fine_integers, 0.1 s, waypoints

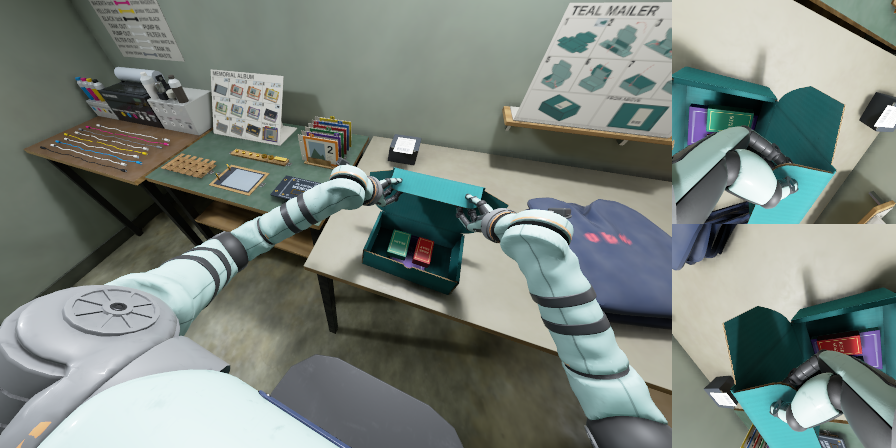R 595 -75 1015, 89 45 6, 2 8 -100, 0, tips 11 35 103, 18 43 105, 1 46 105. L 593 94 1014, 89 -44 5, -2 9 100, 0, tips 10 -34 103, 18 -42 104, 2 -46 105. Base. Head 25 45. Camera 114 35 1399, 57 30 -76, 42 -91 -4
59508,-7546,101538,-13102,8673,-8276,0,1070,3477,10280,1754,4280,10458,59,4627,10486,59345,9386,101431,13056,8784,8214,0,1036,-3399,10283,1819,-4198,10410,150,-4570,10481,0,0,0,4345,7843

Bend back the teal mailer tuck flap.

59060,-7473,102457,-13947,9909,-7190,0,1779,5946,8995,1618,2727,9636,461,3253,9705,58846,9306,102350,13919,10016,7145,24,1800,-5886,9081,1618,-2865,9698,363,-3520,9868,2,-32,5,4225,7739
